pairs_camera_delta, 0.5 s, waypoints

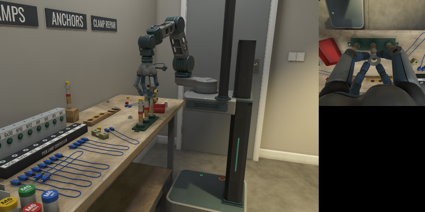R -66 -72 1360, -1 97 26, -89 11 -45, 31, tips 0 -20 157, 30 0 157, 0 30 157, -21 0 157. Base. Camera 452, 1 -97 -26

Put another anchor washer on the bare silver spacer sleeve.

position x=+0 y=+6 z=+1 rotation rx=-0.1 ry=+0.0 rz=+0.0 grip=-15 thumb thumb_x=+0 thumb_y=+4 thumb_z=-1 index index_x=-10 index_y=+3 index_z=-4 middle middle_x=+1 middle_y=-10 middle_z=-4 ring ring_x=+5 ring_y=+2 ring_z=-2 | base forward=+0 left=+0 turn_left=+0.0
